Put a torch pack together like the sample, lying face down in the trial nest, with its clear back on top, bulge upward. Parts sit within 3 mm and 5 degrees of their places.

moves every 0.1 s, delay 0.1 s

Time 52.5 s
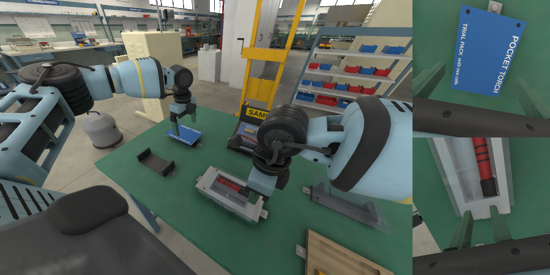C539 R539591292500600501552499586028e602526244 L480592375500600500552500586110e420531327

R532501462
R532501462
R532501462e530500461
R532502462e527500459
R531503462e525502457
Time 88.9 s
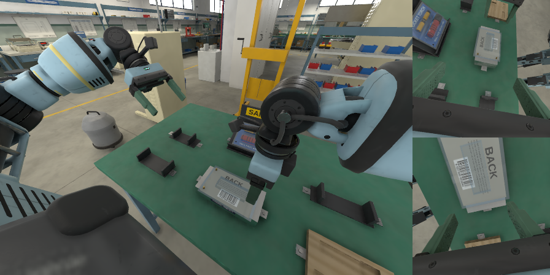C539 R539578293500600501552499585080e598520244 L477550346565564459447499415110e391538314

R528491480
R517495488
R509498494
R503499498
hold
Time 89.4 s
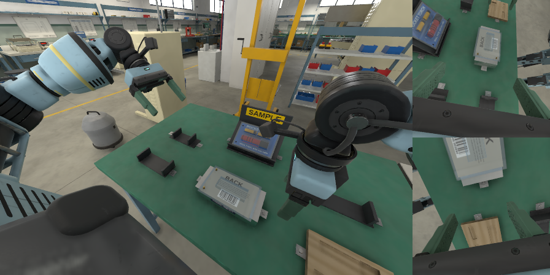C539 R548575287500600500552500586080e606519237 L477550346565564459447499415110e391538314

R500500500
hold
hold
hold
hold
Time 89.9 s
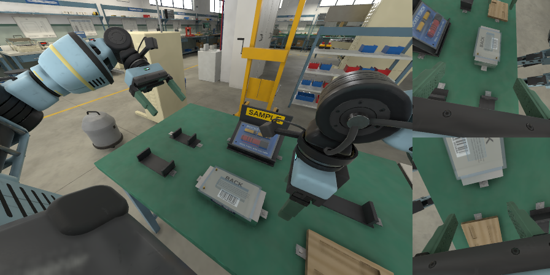C539 R548575287500600500552500585080e606519237 L477550346565564459447499415110e392538314

hold
hold
hold
hold
hold
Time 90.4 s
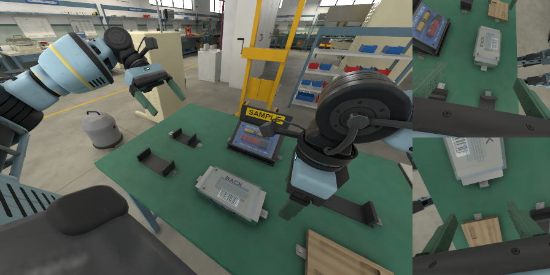C539 R548575287500600500552500585080e606519237 L477550346565564459447499415110e392538314

hold
hold
hold
hold
hold
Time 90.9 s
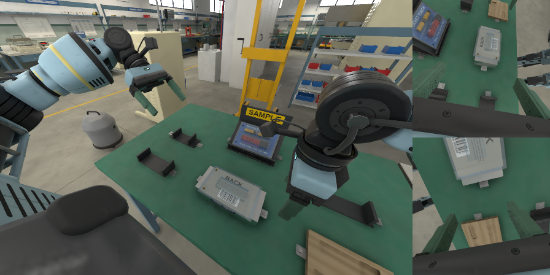C539 R548575287500600500552500585080e606519237 L477550346565564459447499415110e392538314

hold
hold
hold
hold
hold
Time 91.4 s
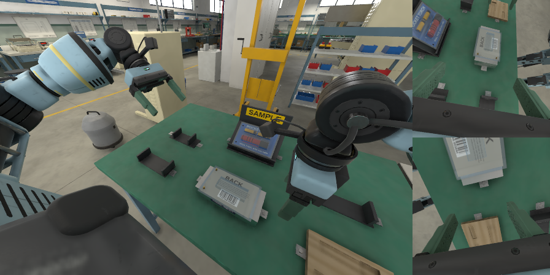C539 R548575287500600500552500585080e606519237 L477550346565564459447499415110e392538314

hold
hold
hold
hold
hold
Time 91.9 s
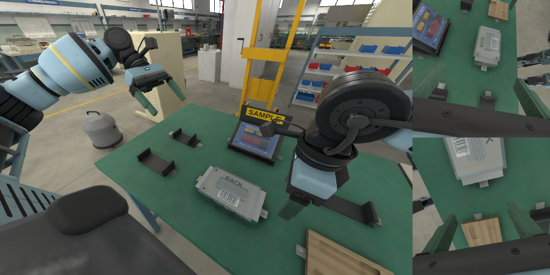C539 R548575287500600500552500585080e606519237 L477550346565564459447499415110e392538314

hold
hold
hold
hold
hold
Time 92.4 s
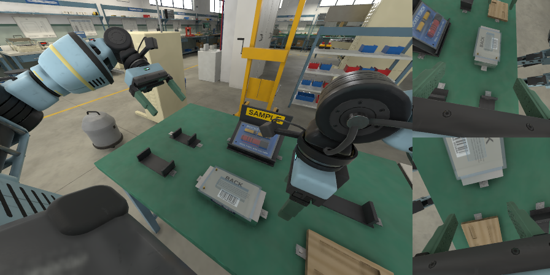C539 R548575287500600500552500585080e606519237 L477550346565564459447499415110e392538314

hold
hold
hold
hold
hold
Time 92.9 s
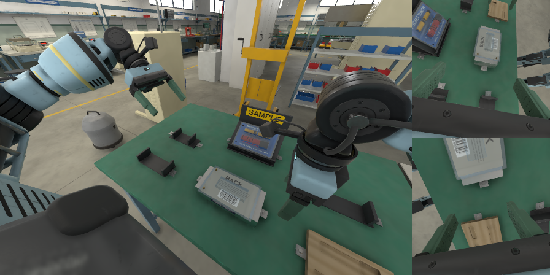C539 R548575287500600500552500585080e606519237 L477550346565564459447499415110e392538314

done
